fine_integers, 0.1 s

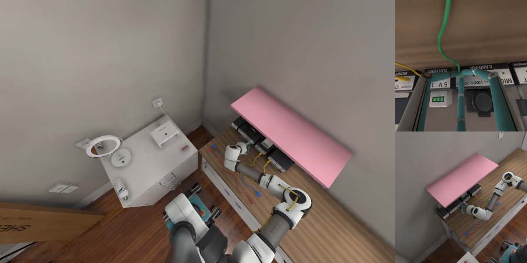R 680 83 801, 77 -9 -63, 44 79 42, 11, tips 0 -10 198, 10 2 197, -14 8 200. Base. Camera 126 45 1760, 30 36 -88, 76 -65 0
68017,8347,80123,7676,21289,2467,1099,0,-972,19834,990,238,19736,-1365,792,19985,0,0,0

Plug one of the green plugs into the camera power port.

68735,8123,80135,7828,21140,2527,0,0,-263,19578,-111,-76,19416,-1360,777,19990,14,-6,-1
